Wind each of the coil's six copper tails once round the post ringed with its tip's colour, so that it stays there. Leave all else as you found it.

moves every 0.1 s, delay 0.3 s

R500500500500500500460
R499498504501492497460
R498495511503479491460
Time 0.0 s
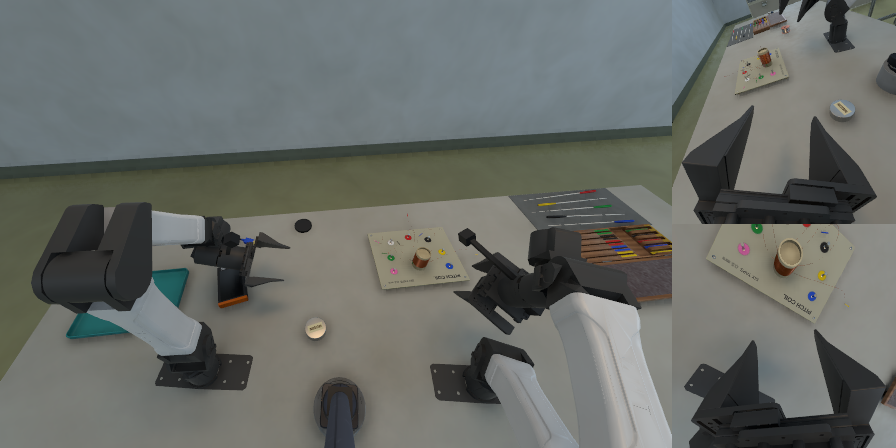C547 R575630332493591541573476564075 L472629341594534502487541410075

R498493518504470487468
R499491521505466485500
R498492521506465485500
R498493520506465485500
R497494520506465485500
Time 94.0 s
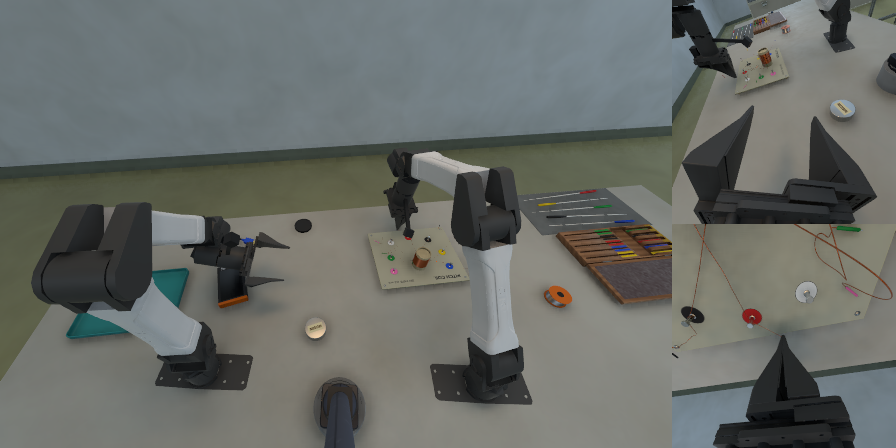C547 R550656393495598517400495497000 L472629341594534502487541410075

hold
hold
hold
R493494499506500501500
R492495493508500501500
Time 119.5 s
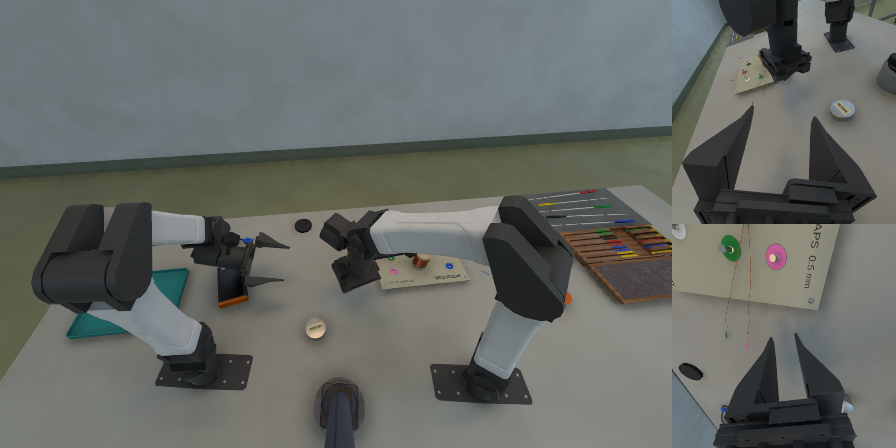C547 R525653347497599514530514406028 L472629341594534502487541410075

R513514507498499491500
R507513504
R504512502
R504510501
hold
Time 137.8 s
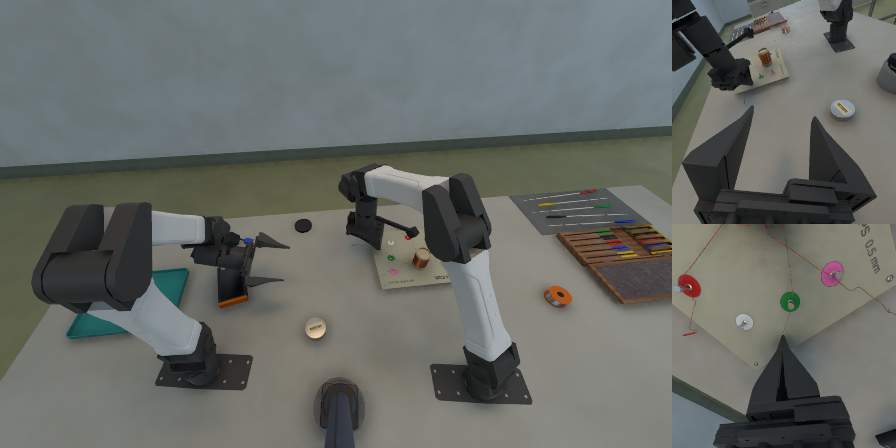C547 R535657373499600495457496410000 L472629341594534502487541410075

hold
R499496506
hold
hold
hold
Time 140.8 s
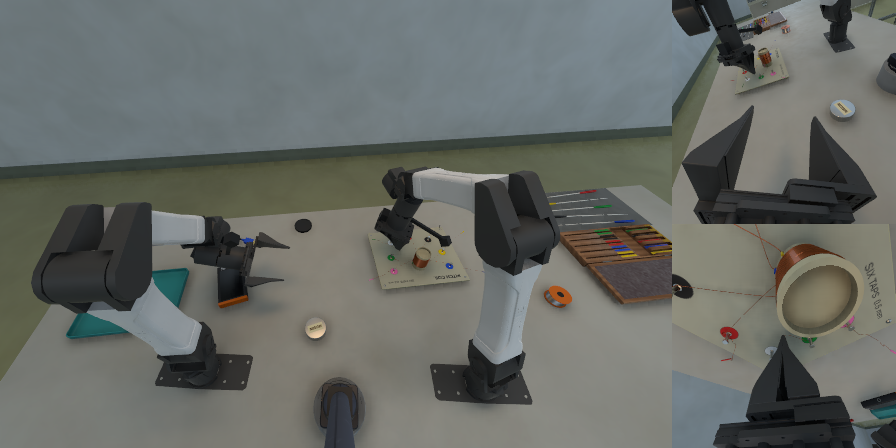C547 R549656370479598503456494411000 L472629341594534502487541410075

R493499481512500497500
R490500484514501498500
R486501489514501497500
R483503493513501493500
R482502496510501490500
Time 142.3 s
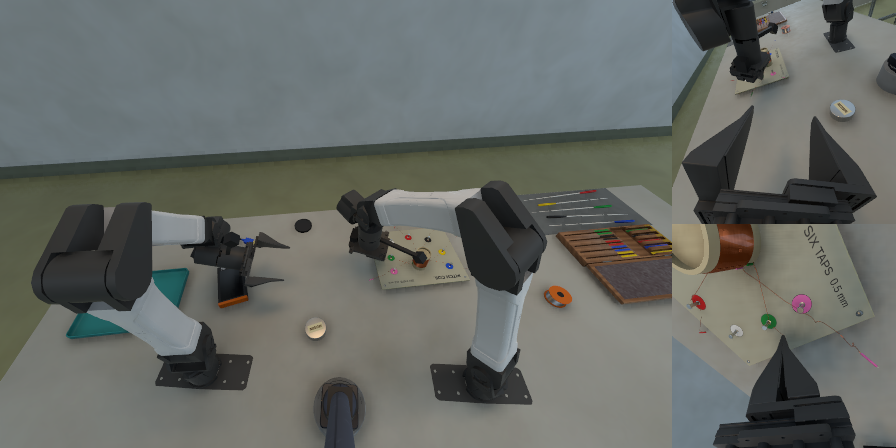C547 R536656364507598517458519411000 L472629341594534502487541410075

R508502512493500507500
R506502508
R503502505498499502500
R501502504499499501500
hold
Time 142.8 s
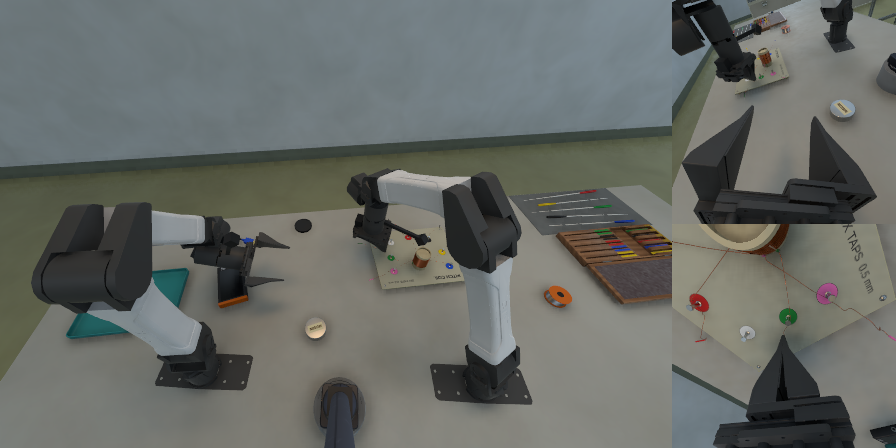C547 R538656370497600502456500410000 L472629341594534502487541410075

hold
hold
hold
hold
hold
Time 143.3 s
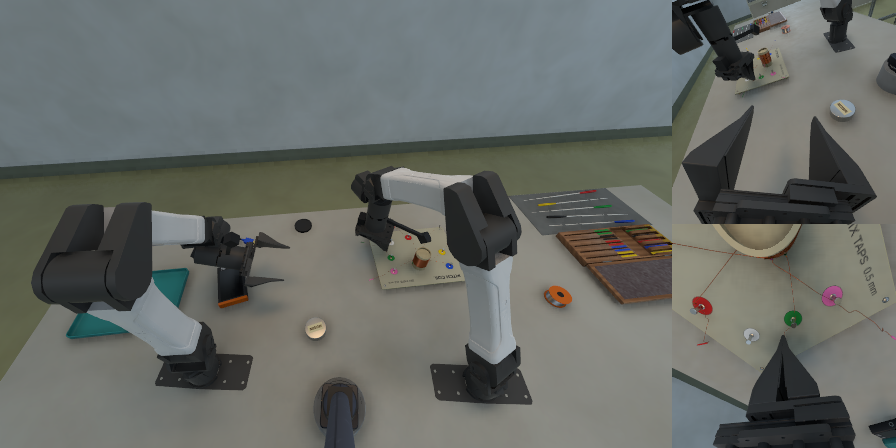C547 R539656370497600501457499410000 L472629341594534502487541410075

hold
hold
hold
hold
hold
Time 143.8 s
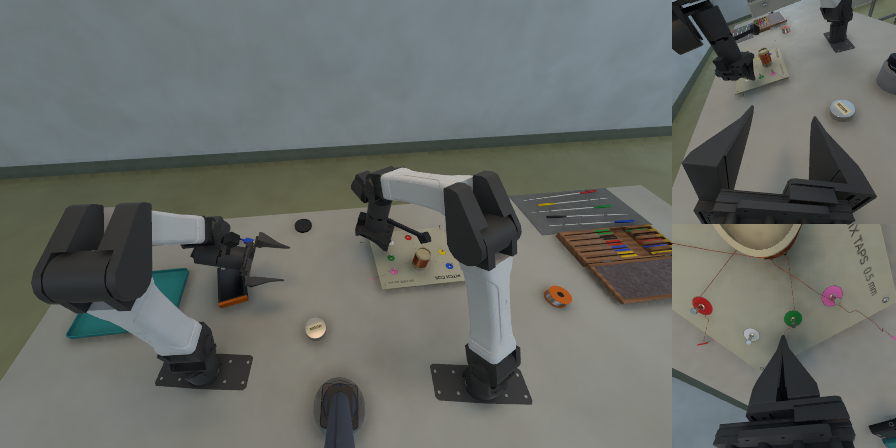C547 R539656370497600501456499410000 L472629341594534502487541410075

R500501503500500501520
hold
hold
hold
R500501501
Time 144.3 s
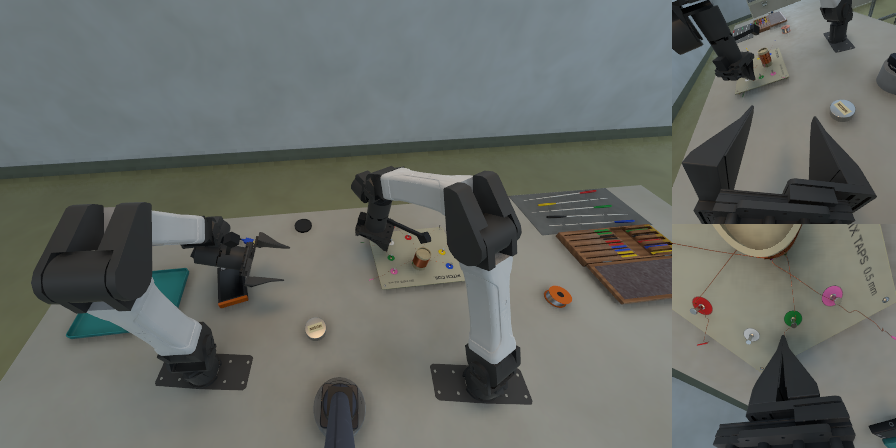C547 R539656370496600501456499410002 L472629341594534502487541410075

R497499503499500499500
R494496505
R494491508
R494487510
R496479515502501501500
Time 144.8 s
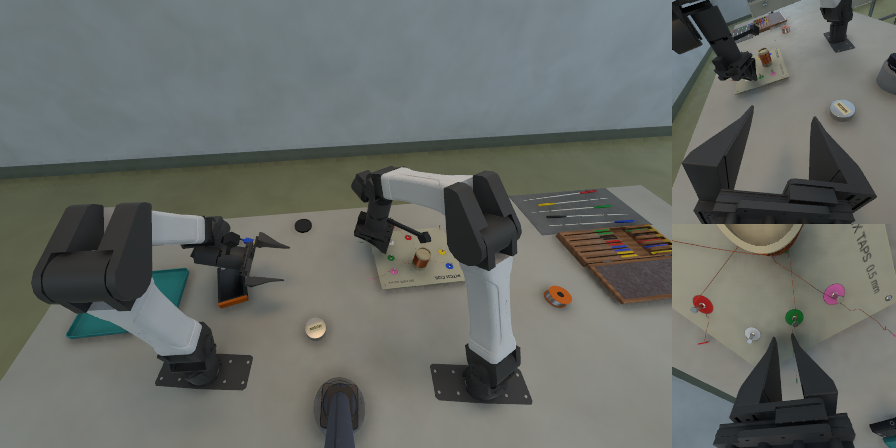C547 R538656371496600501457499410020 L472629341594534502487541410075

R498475521504502502500
R503480537506503503500
R511494550506505503500
R514512547504506502500
R513524532502505501500
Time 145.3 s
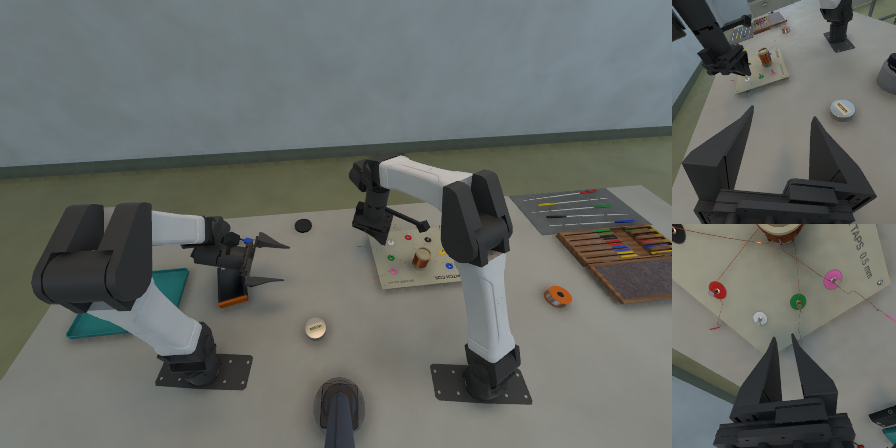C547 R537648375497600501456499410020 L472629341594534502487541410075

R507521515
R503512509
hold
hold
hold
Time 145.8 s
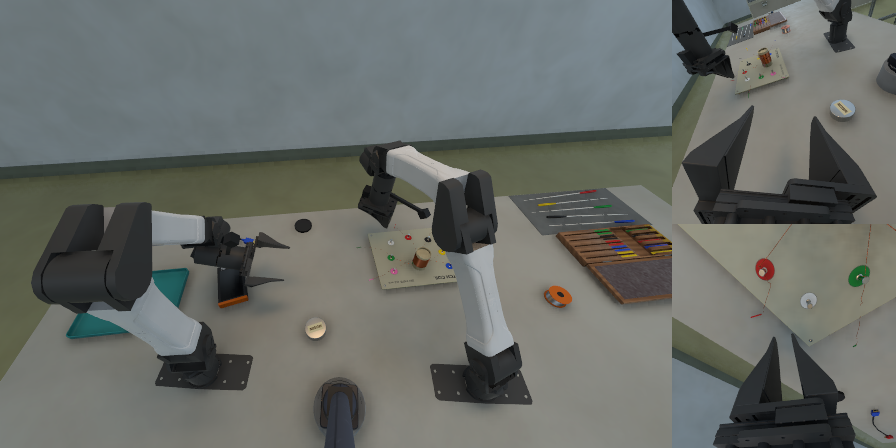C547 R541650391494599508449504414020 L472629341594534502487541410075

hold
hold
hold
hold
hold
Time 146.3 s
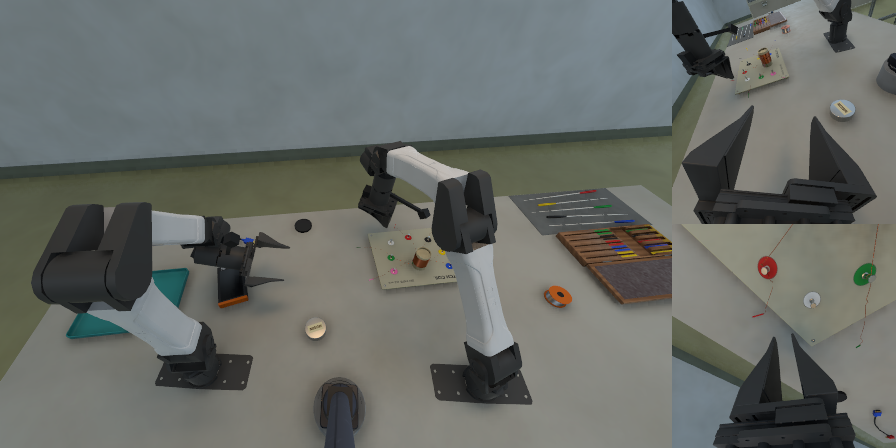C547 R542650391494599509449504414020 L472629341594534502487541410075

hold
hold
hold
hold
R502499503501507502500
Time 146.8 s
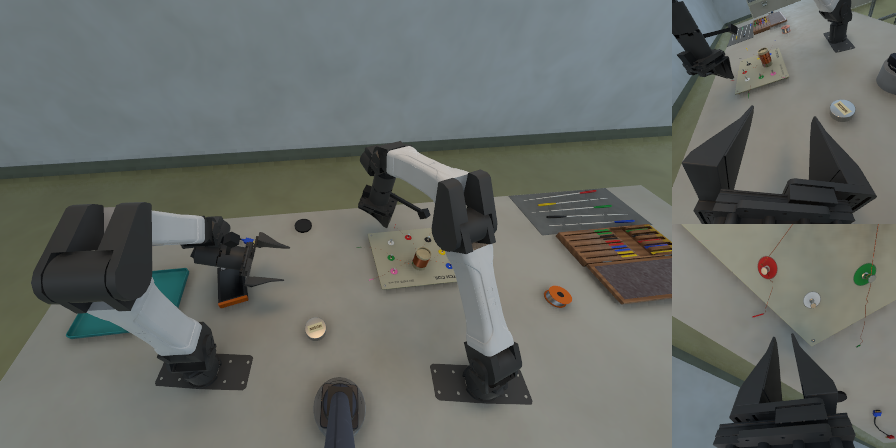C547 R542650391494599509449504414020 L472629341594534502487541410075

R503493505503514503500
R504492505504519504500
R503492505505520504500
R502491504505520504500
R502490504505520504500
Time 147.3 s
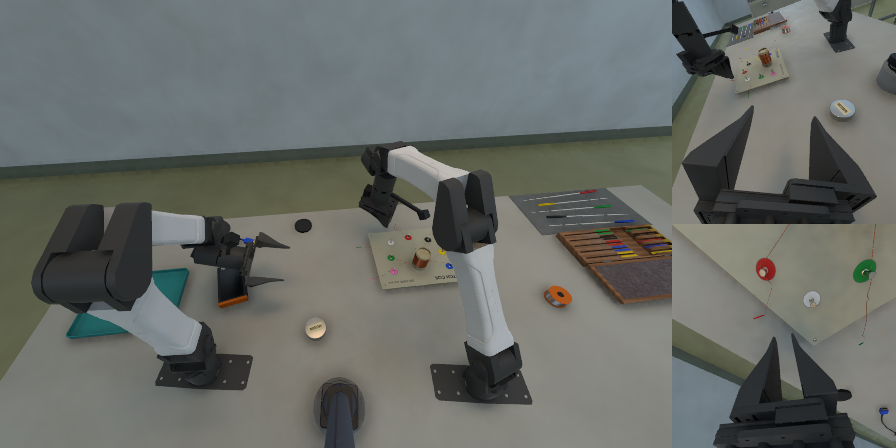C547 R542650392493599510440504420020 L472629341594534502487541410075

R503491504505520504500
R505493504504519504500
R505494504504520505500
R505495504504520505500
R505495503503519505500
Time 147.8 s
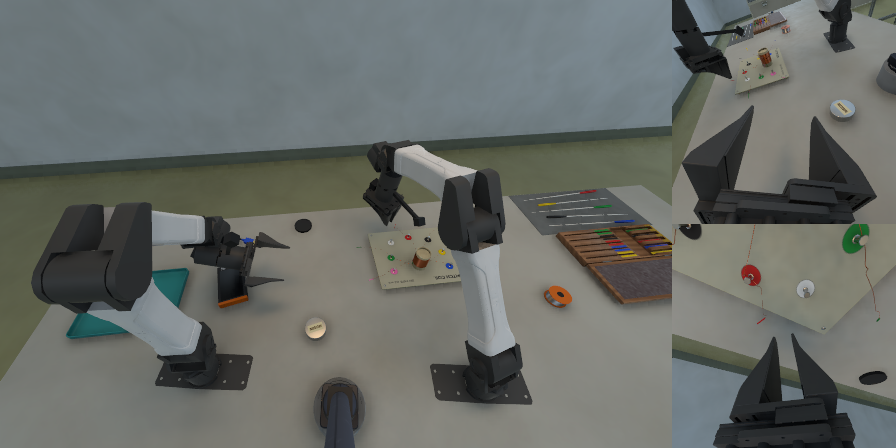C547 R543649393492598517418503443020 L472629341594534502487541410075

R505494503503519505500
R505494504504519505500
R505494504504520506500
R505494504504520506500
R506494504503519506500
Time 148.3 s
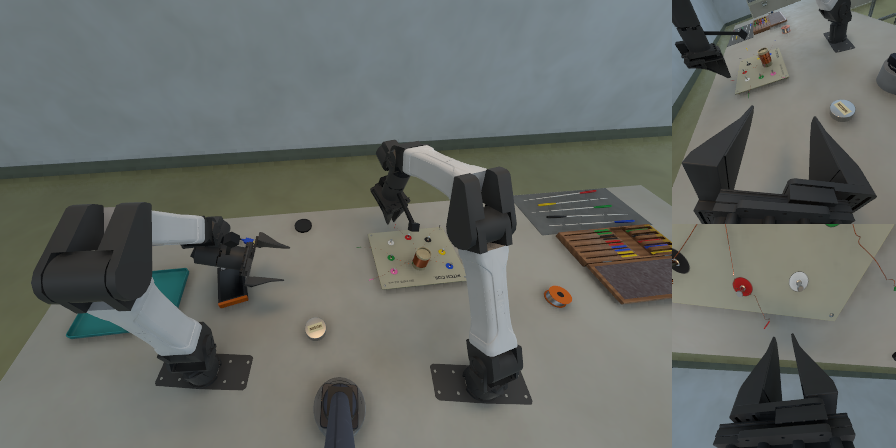C547 R544649395491597522406499467020 L472629341594534502487541410075

R506495504503519506500
R506496504503519507500
R507497504503519507500
R507499504503519507500
R507507503502517507500
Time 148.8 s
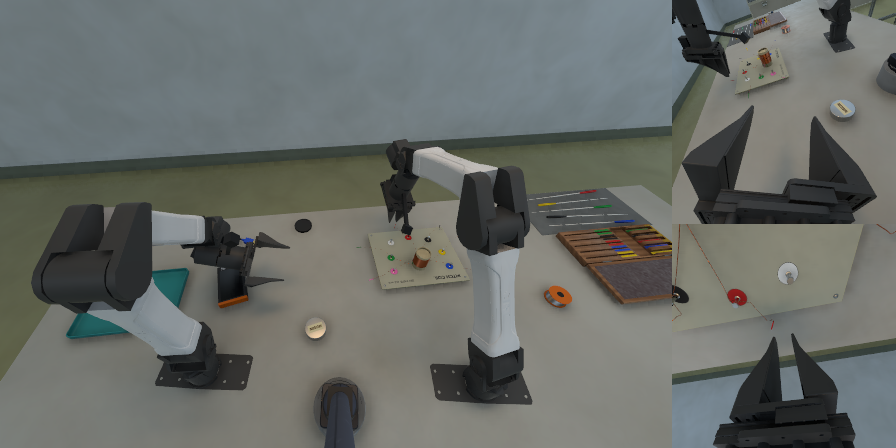C547 R547649396490596528400491496020 L472629341594534502487541410075

R507515502500515506500
R505519502
R502517503
R499517502
R498518500
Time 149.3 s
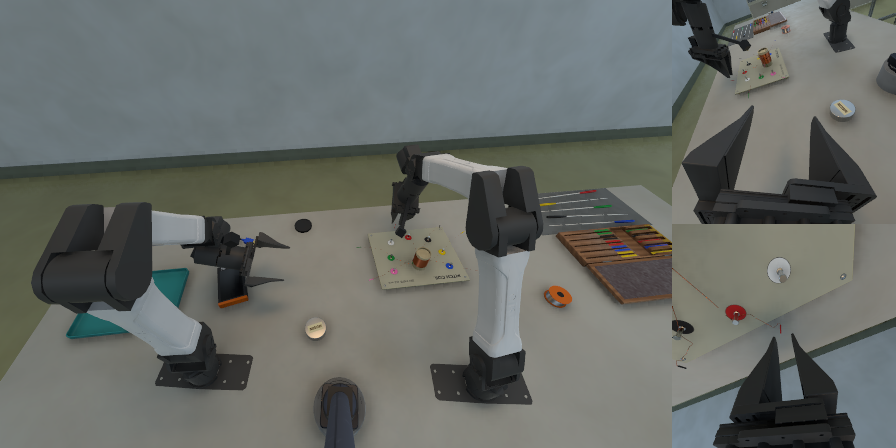C547 R550654397490594532405482525020 L472629341594534502487541410075

R499517498
hold
hold
hold
R499509497498501500480
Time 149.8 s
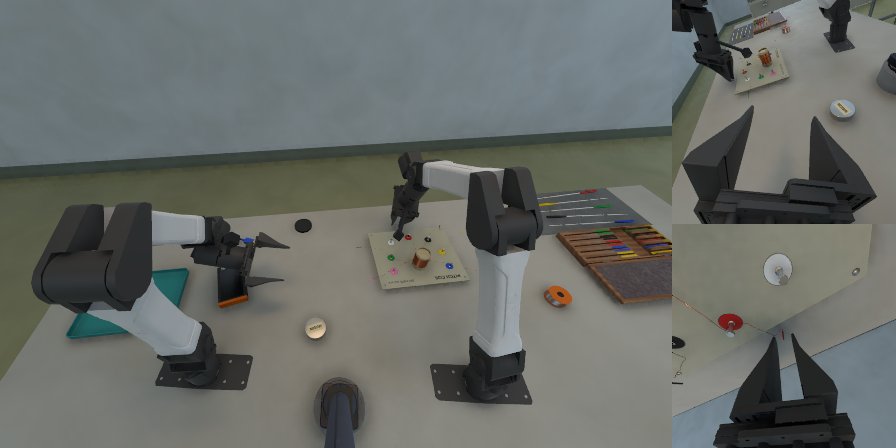C547 R550658399490593535405480526020 L472629341594534502487541410075

hold
hold
hold
hold
hold
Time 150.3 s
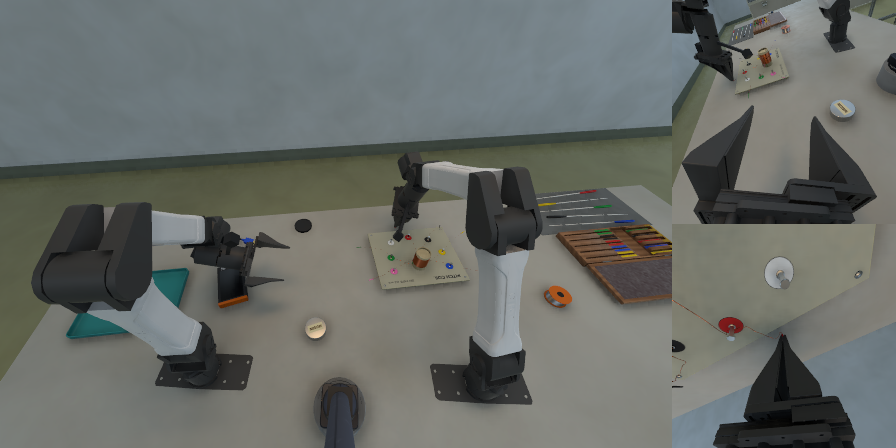C547 R550658399490593534405480526000 L472629341594534502487541410075

R501507499498500500500
R505503504499497498500
R508498510501493496500
R513496515502490495500
R518497517503489495500
R520500517502489495500
R519502517502490496500
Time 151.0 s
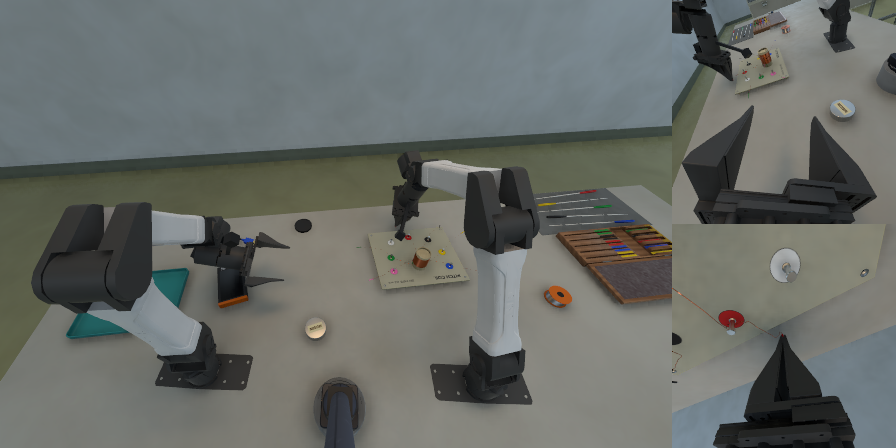C547 R551658400490593534404483520000 L472629341594534502487541410075

R513503516501492497500
R509504515501494497500
R505504511500496498500
hold
hold
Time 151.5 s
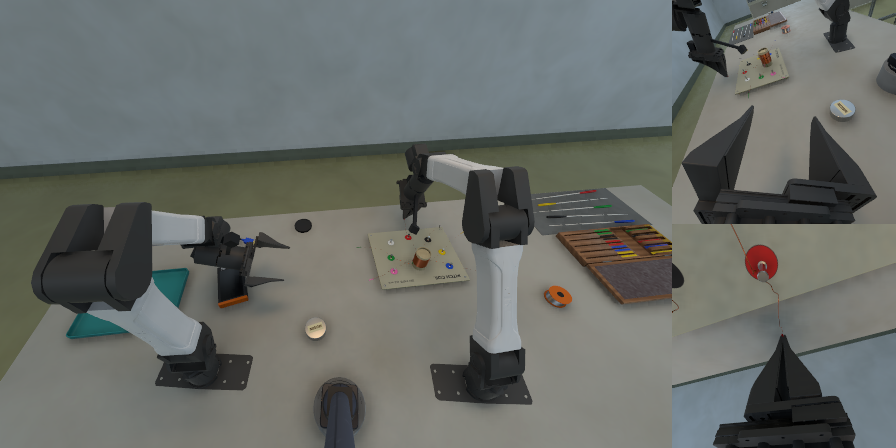C547 R559657407491593536401489505000 L472629341594534502487541410075

hold
R502501506
hold
hold
hold
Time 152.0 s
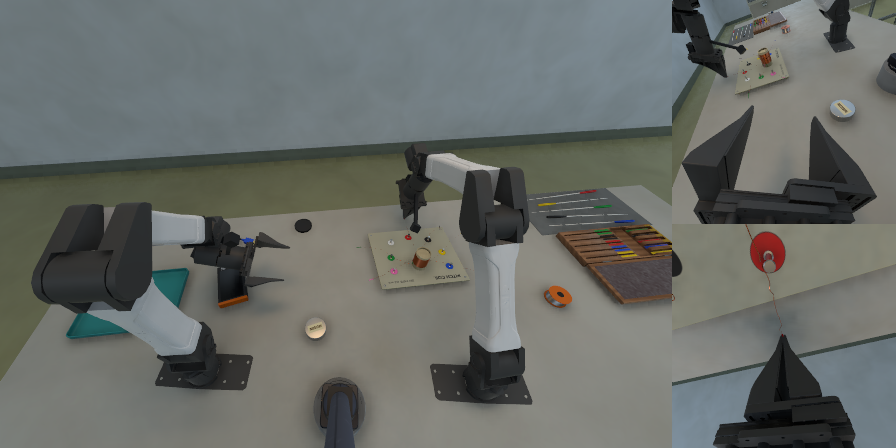C547 R559658408492593535401490503000 L472629341594534502487541410075

hold
hold
hold
hold
hold
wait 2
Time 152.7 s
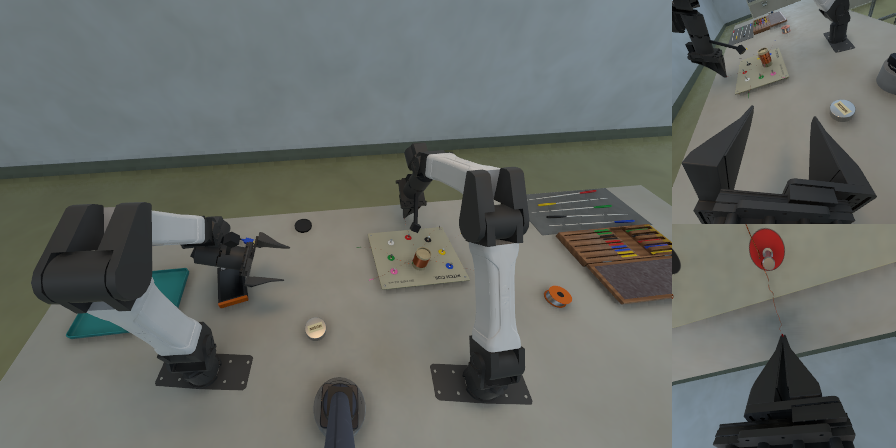C547 R559657408492593535401490503000 L472629341594534502487541410075

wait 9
R502503505
R502503506500500500500
R502501508
R502499511
R502498512502499500500
R502498513
R501499511
hold
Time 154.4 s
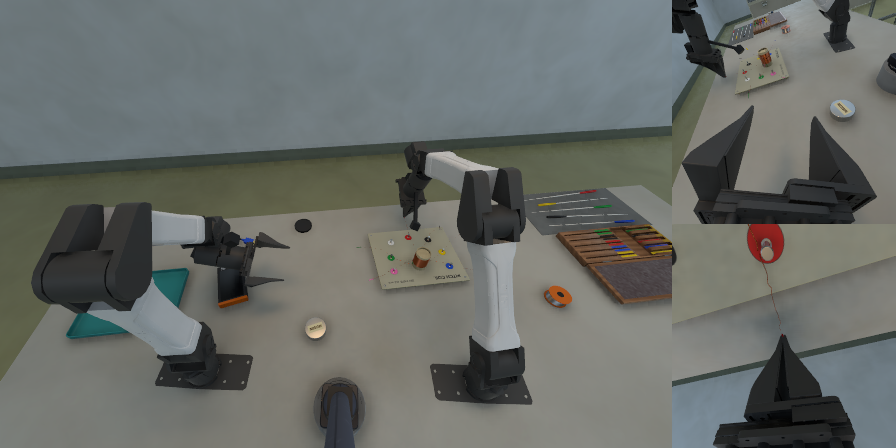C547 R559657410492594534401490503000 L472629341594534502487541410075

R501500509
R501499510503500501500
hold
R501500509
hold
hold
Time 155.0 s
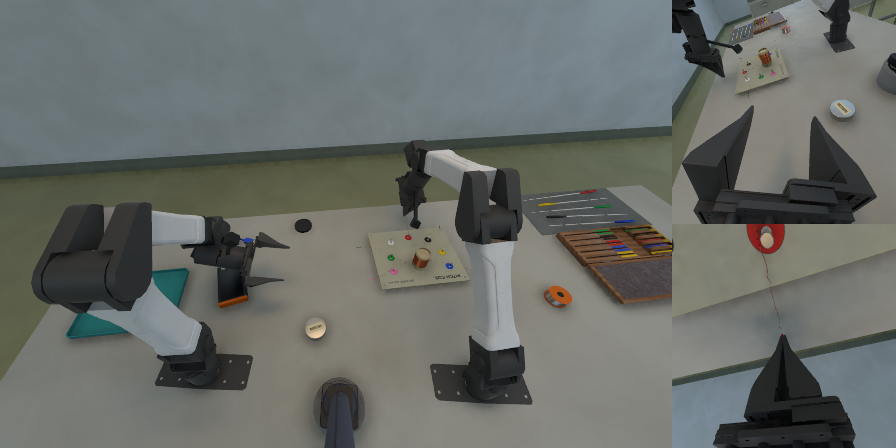C547 R559657411492594533400490503000 L472629341594534502487541410075

R500496501505500501500
R500492495506500501500
R500490494506500501500
hold
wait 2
R500491502503500501528
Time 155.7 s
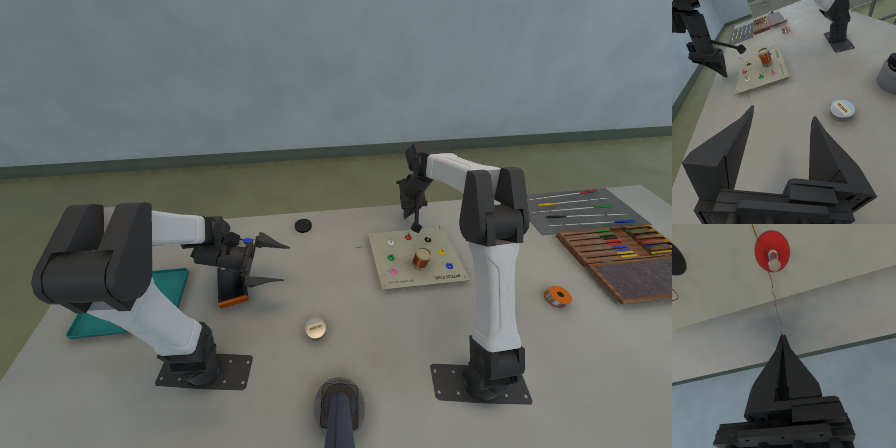C547 R559657408492593535401490502000 L472629341594534502487541410075

hold
R499492502
hold
R500494500501500500500
R500499493495499499500
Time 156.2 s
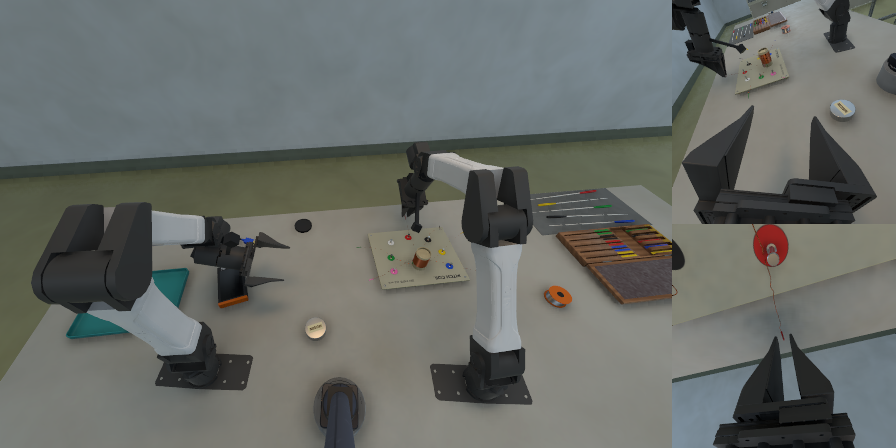C547 R559656409491592538401490502027 L472629341594534502487541410075

R501505486488497498500
R500505484484496498500
R499506484483496498500
R498506483483496498500
R498506483483496498500
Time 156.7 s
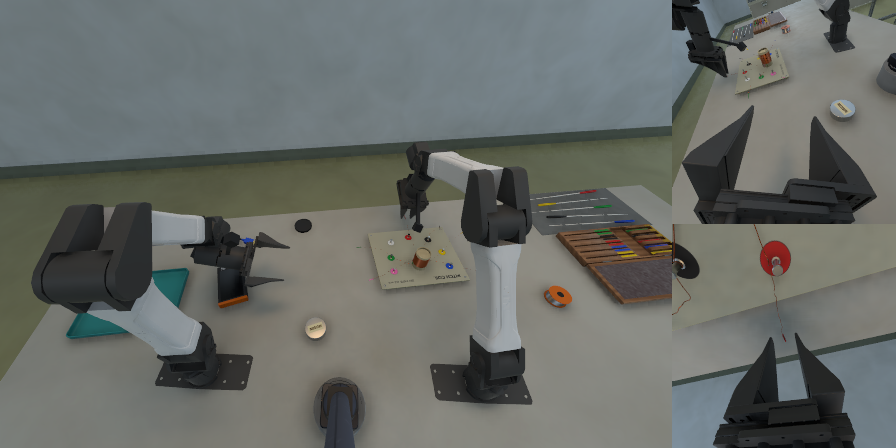C547 R559656405492595529400492501029 L472629341594534502487541410075

R497505485485496499500
R497504488488497499500
R498504492493498500500
hold
hold
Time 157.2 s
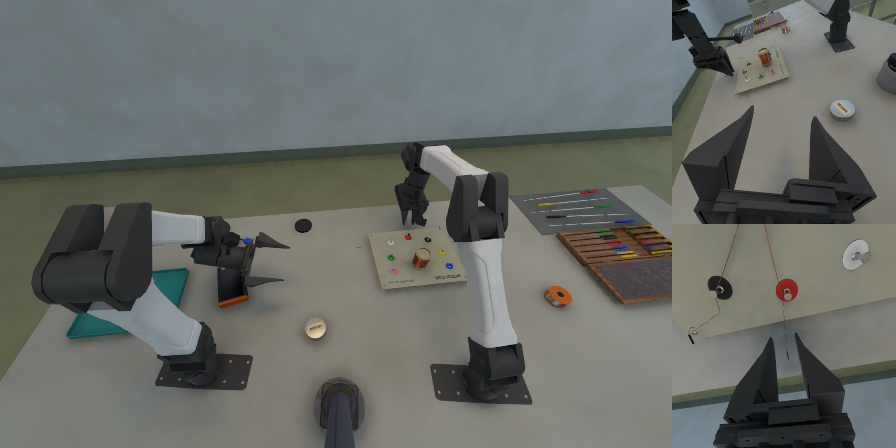C547 R560657399495600506400495499029 L472629341594534502487541410075

R497505498
R497507498
R497507498
hold
hold
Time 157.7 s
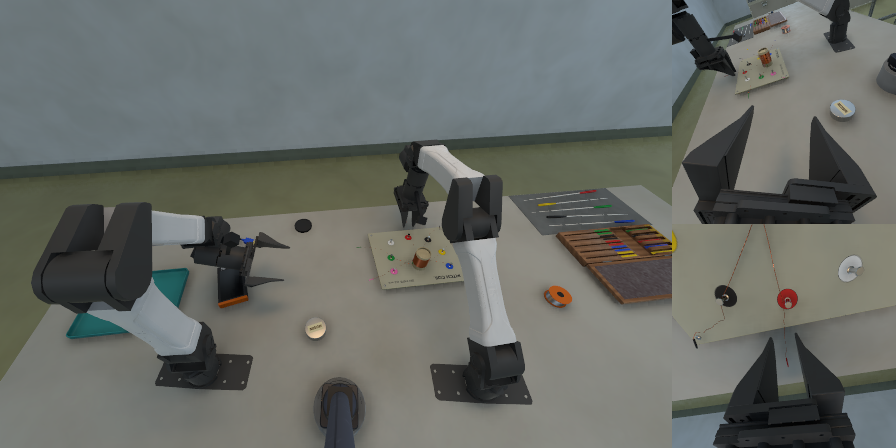C547 R560657397495600501400495498029 L472629341594534502487541410075

hold
hold
hold
hold
hold
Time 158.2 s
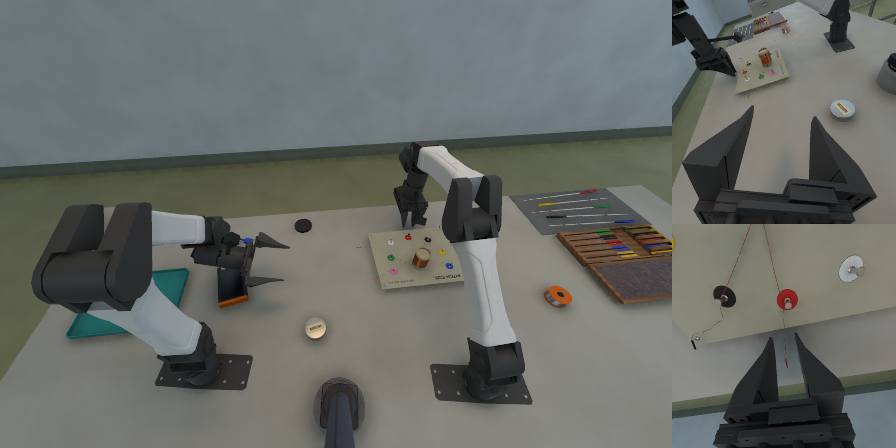C547 R560657397495600501400495498029 L472629341594534502487541410075

hold
hold
hold
hold
R497504498498499501472
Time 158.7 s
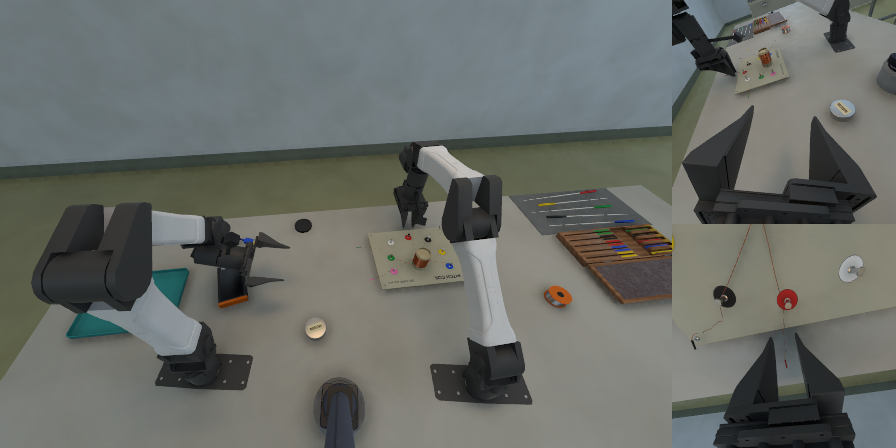C547 R560657397495600501400495498029 L472629341594534502487541410075

hold
hold
hold
hold
hold
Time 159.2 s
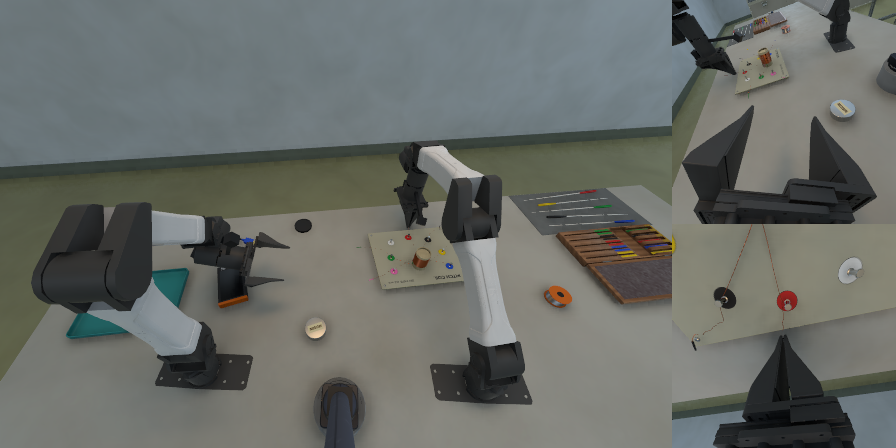C547 R560657397495600500400495498000 L472629341594534502487541410075

hold
R497497502501499500500
R496488505504500500500
R493486506505500500500
R488488505506500500500
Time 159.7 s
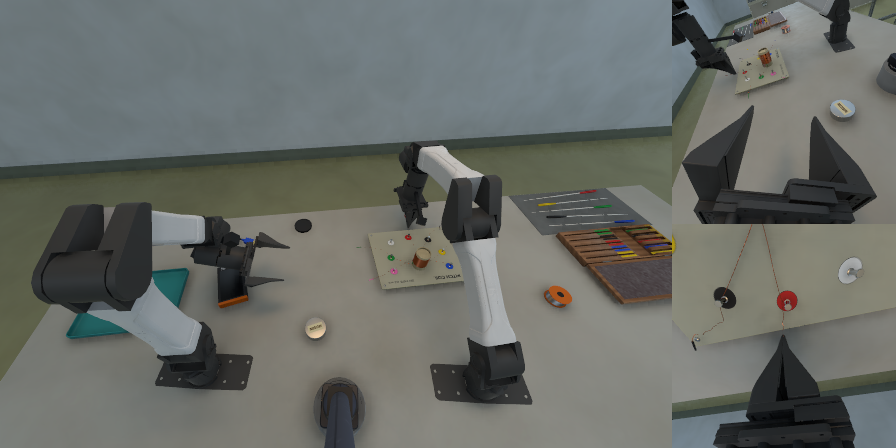C547 R560657397495600500400495498000 L472629341594534502487541410075

R483489504509500500500
R479489501513501500500
R478489498516501501500
R479491495517501501500
R483493497514500502500
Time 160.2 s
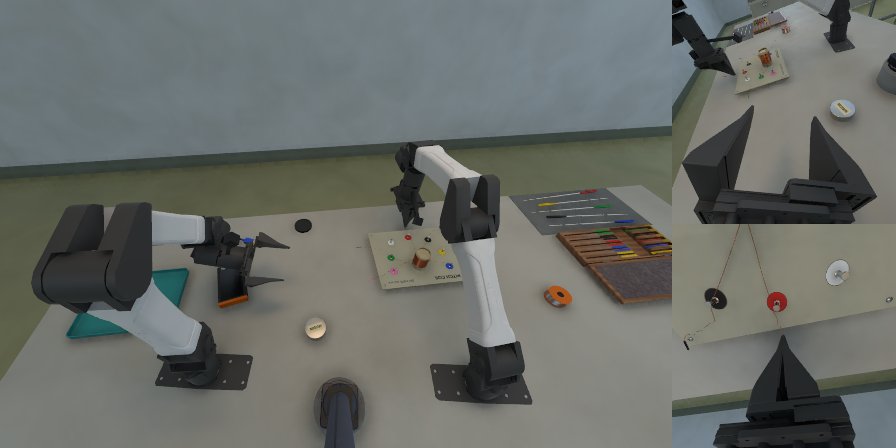C547 R555656396496600504400496498000 L472629341594534502487541410075

hold
hold
hold
hold
hold
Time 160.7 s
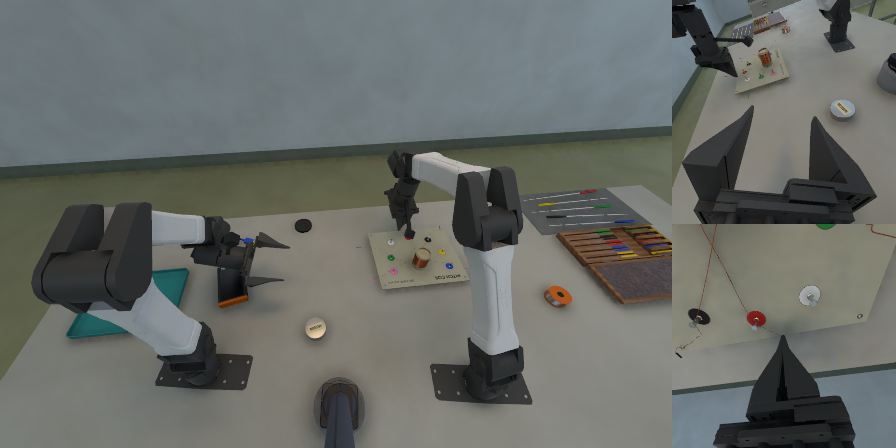C547 R551656392496598518400497497000 L472629341594534502487541410075

hold
hold
hold
hold
hold
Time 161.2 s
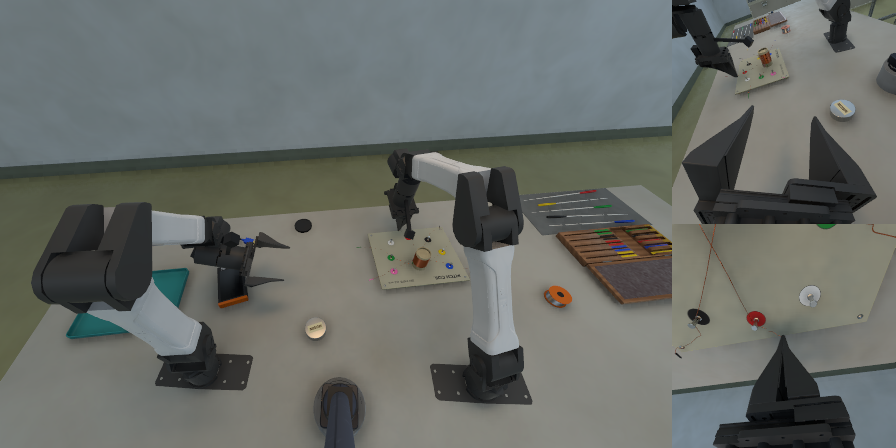C547 R551656392497598518400497497000 L472629341594534502487541410075

hold
hold
R492492505
R491493500508500502500
R491494494511500502500
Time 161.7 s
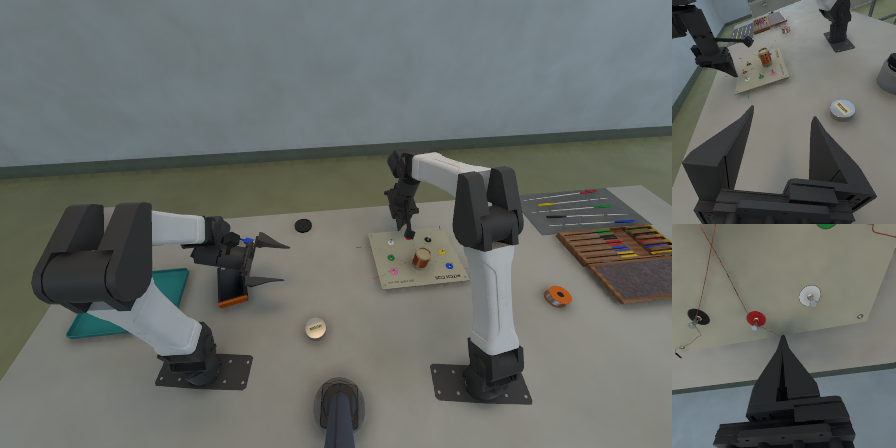C547 R551656392497598518400497497000 L472629341594534502487541410075

R491494487514500502500
R494494482515500503500
R498495475518500503500
R500500501500500500500
hold
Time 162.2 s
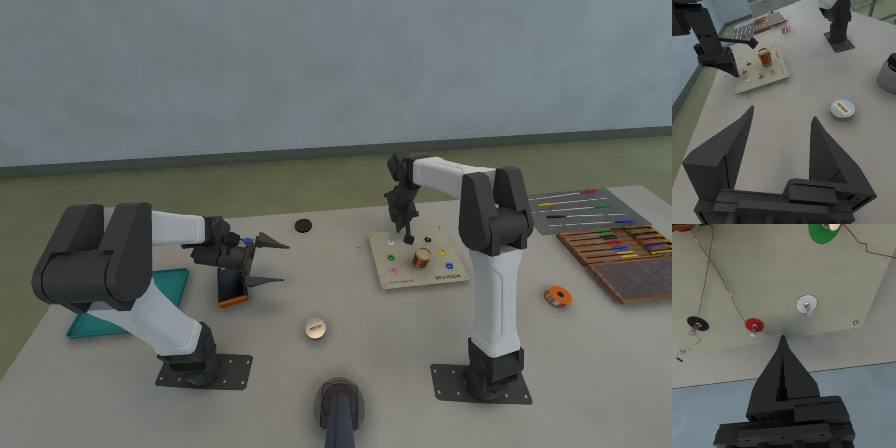C547 R550656391497597523400497497000 L472629341594534502487541410075

hold
hold
hold
hold
R498496499502500500500
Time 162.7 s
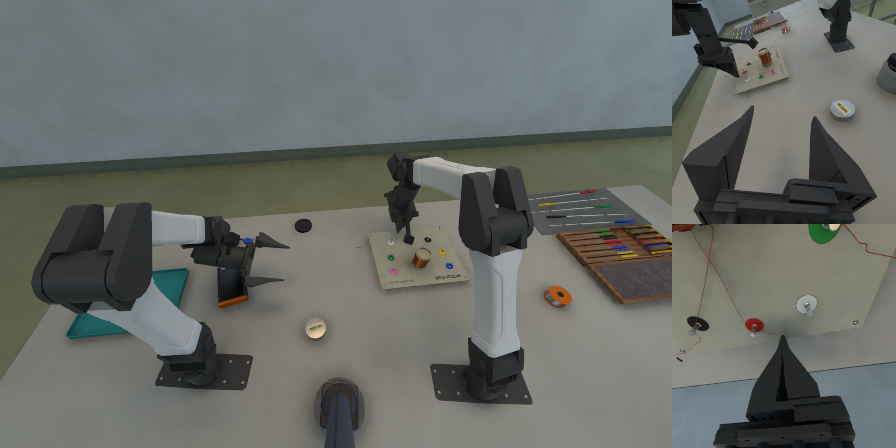C547 R550656391497597522400497497000 L472629341594534502487541410075

R496492498504500501500
R495492495507500501500
R493492491509500502500
R493492486512500502500
R500500500500500500500
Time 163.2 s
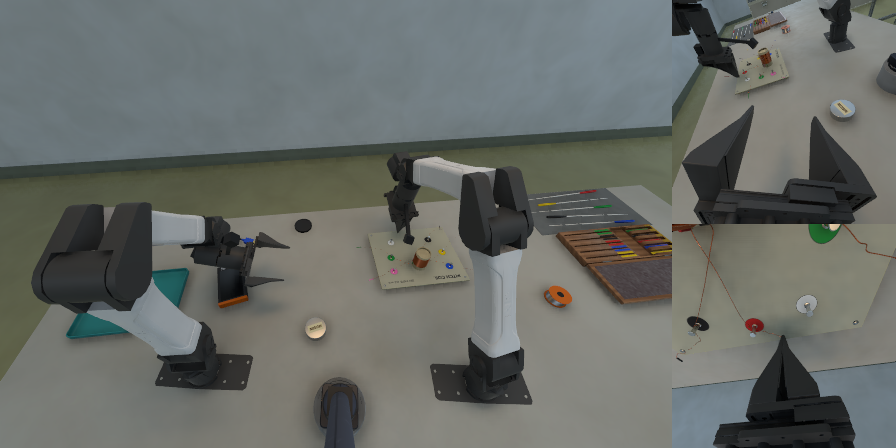C547 R550656391497597523400497497000 L472629341594534502487541410075

hold
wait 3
R500500499500500500524
hold
hold
hold
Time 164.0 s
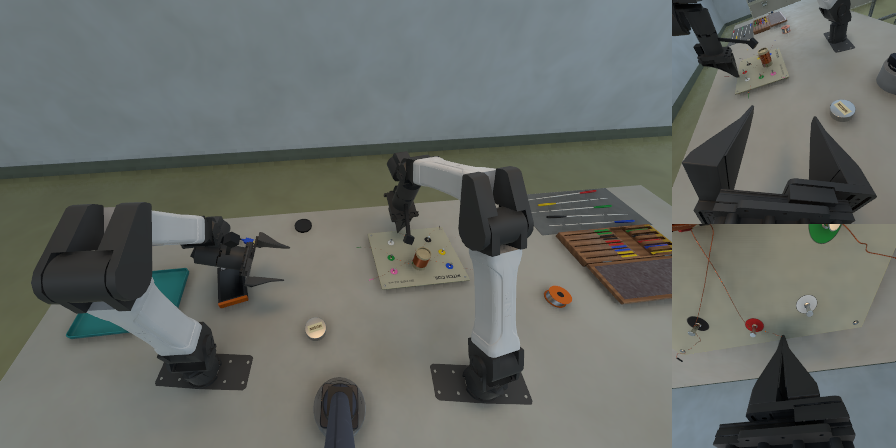C547 R550656391497597523400497497000 L472629341594534502487541410075

hold
hold
hold
hold
hold
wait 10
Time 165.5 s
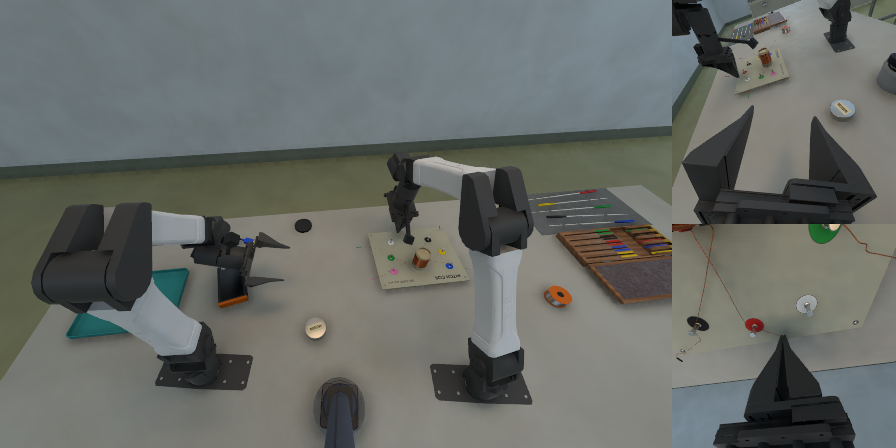C547 R550656391497597523400497497001 L472629341594534502487541410075

hold
hold
hold
hold
hold
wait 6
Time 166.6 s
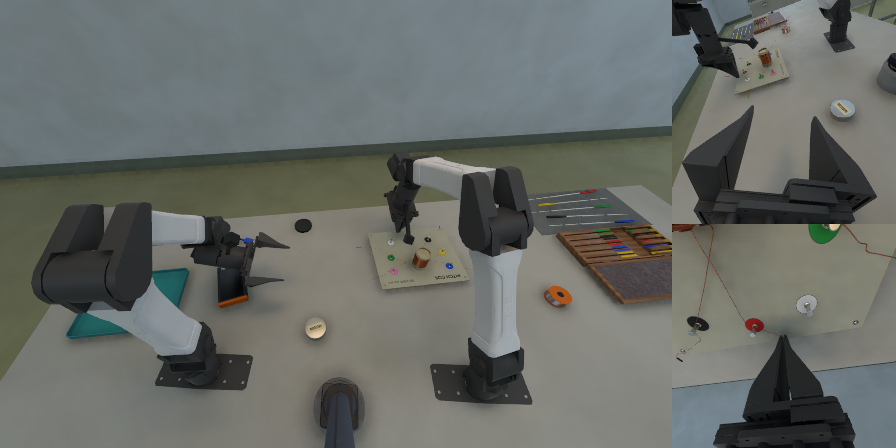C547 R550656391497597523400497497002 L472629341594534502487541410075

hold
hold
hold
hold
hold
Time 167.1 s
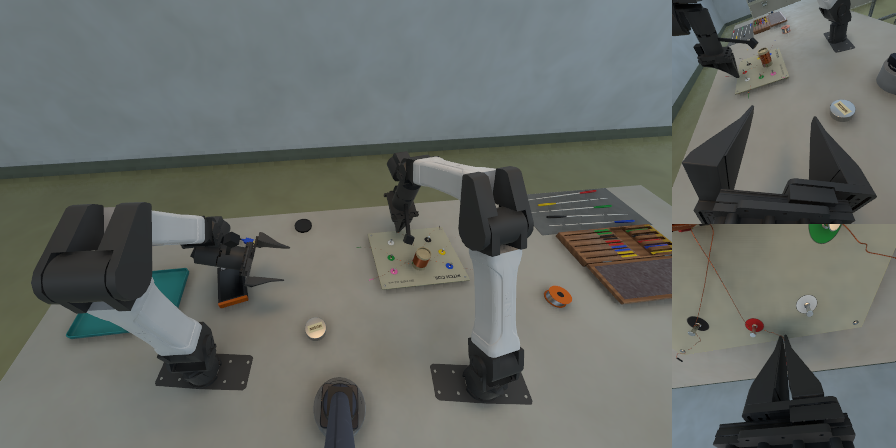C547 R550656391497597523400497497003 L472629341594534502487541410075

hold
hold
hold
hold
hold
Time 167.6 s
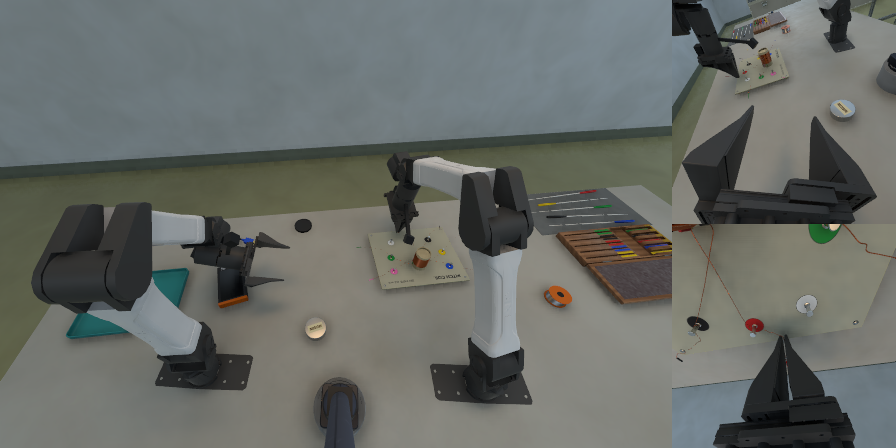C547 R550656391497597523400497497004 L472629341594534502487541410075

hold
hold
hold
hold
hold
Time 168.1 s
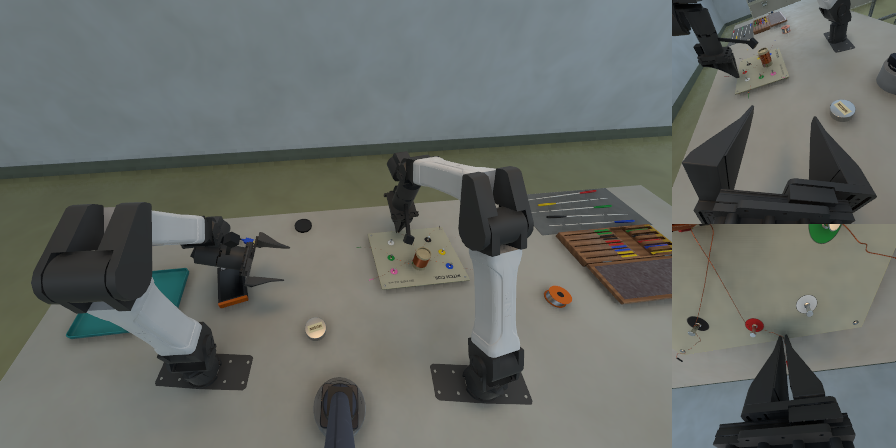C547 R550656391497597523400497497005 L472629341594534502487541410075

hold
hold
hold
hold
hold
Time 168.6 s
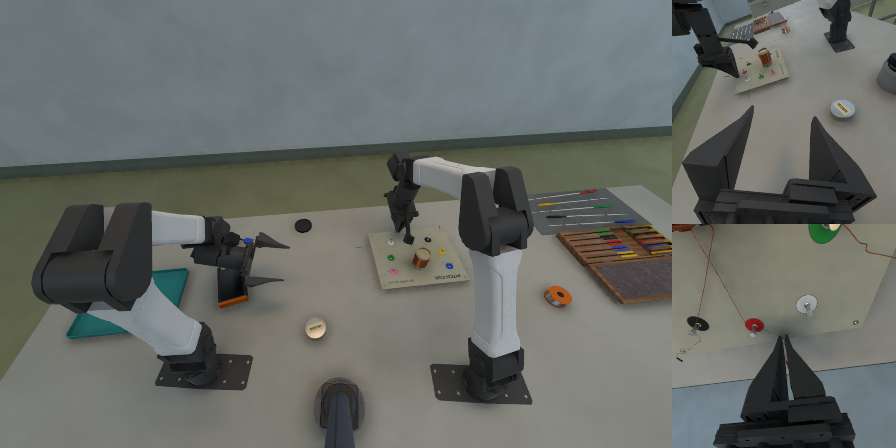C547 R550656391497597523400497497005 L472629341594534502487541410075

hold
hold
hold
hold
hold
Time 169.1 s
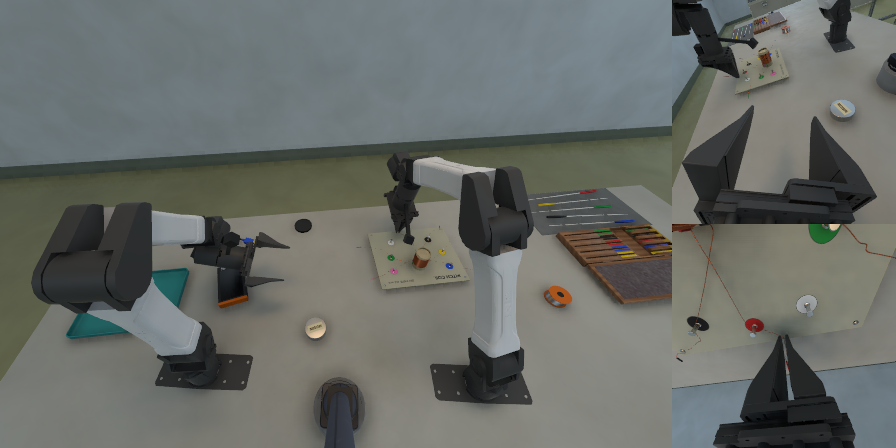C547 R550656391497597523400497497006 L472629341594534502487541410075

hold
hold
hold
hold
hold
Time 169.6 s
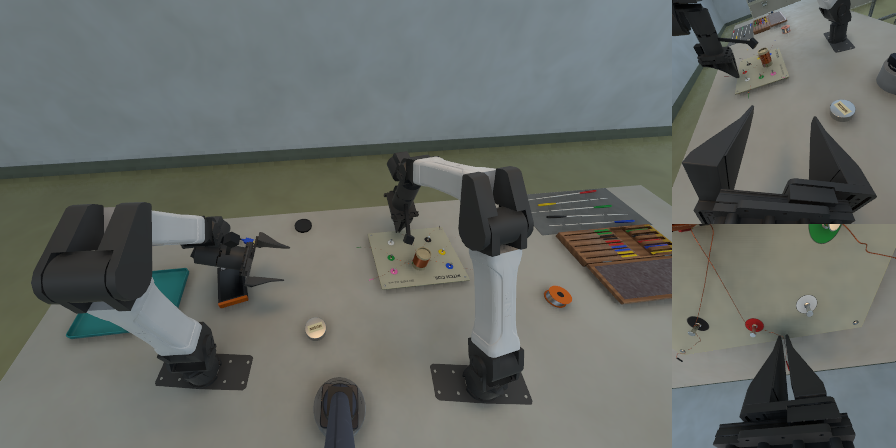C547 R550656391497597523400497497006 L472629341594534502487541410075

hold
hold
hold
hold
hold
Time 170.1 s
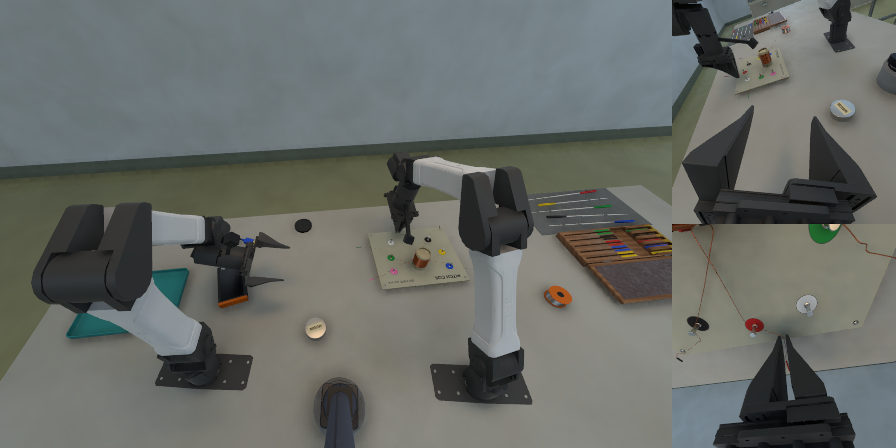C547 R550656391497597523400497497007 L472629341594534502487541410075

hold
hold
hold
hold
hold
